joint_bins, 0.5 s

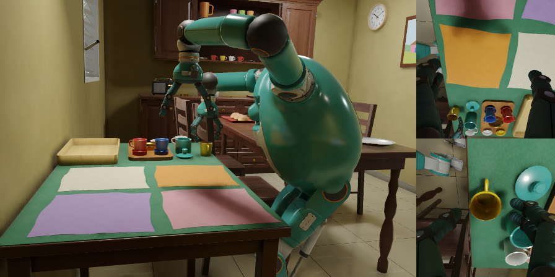R joints 98 52 -68 132 86 -93 81, 342 -81 861, 1 -1 -100, 94 35 1, 72, tips 0 -45 145, 12 44 147, -12 44 146. L joints 116 98 -73 124 -68 93 69, 393 298 1002, 0 0 -100, 96 26 0, 126, tips 0 75 145, 12 -74 147, -12 -74 147. Torso joints 406. Base. Camera 302 1339 1105, 2 -98 -17, -100 -3 4

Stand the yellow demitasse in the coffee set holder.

117 124 118 126 110 133 127 146 128 128 128 128 128 128 128 128 128 128 128 128 128 128 128 128 255 128 128 128 128 128 128 128 128 128 128 128 128 128
